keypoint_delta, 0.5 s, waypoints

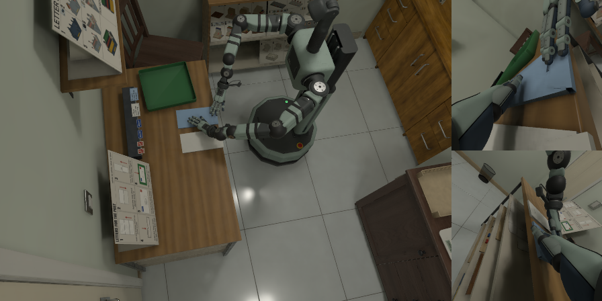R 89 1786 995, -5 99 -12, -34 -13 -93, 26, tips 47 87 62, 23 121 81, 1 131 83, -14 121 82. L -9 1795 847, -20 97 14, 75 25 -61, 25, tips 47 -87 62, 22 -120 82, 4 -128 86, -15 -122 82. Base. Camera 2589, 6 93 37, 100 -7 0

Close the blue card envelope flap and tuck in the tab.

R510470510500498500508503517t500500500i501496503m509486513r501499502 L499509499500497505521507487t500500501i500500499m497514513r500500500 B500500500
